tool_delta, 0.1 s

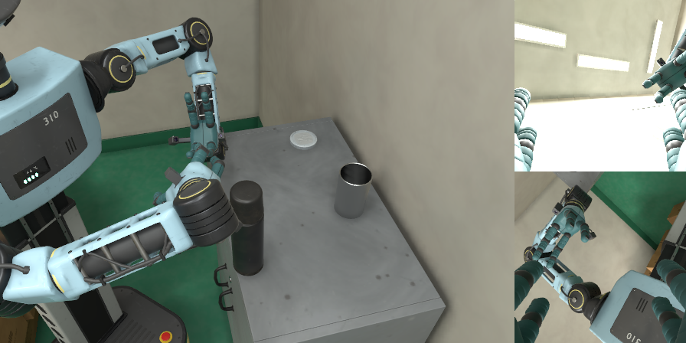R -126 537 543, -27 53 81, -64 53 -56, 95, tips 19 -55 131, 19 55 132, -19 55 132, -19 -55 132. L -133 581 753, -3 -82 -58, 6 58 -82, 112, tips 19 66 131, 19 -66 131, -19 -66 131, -19 66 131. Camera 913, 0 69 72, 100 0 0

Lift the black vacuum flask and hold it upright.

R513496502479520507488t500506501i500490501m500490501r500510501 L495549468499450470500r500500500
